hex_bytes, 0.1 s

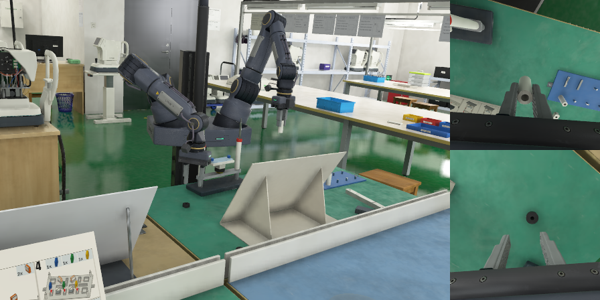R -78 538 1498, -1 100 -4, -96 0 27, 46. L 273 361 1834, 1 100 0, 71 0 70, 21. Base. Camera 1389, 2 26 96, 100 -7 0

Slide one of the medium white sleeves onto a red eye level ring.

82E83E8698007E07EF94889270F77E800800800FFF800800800
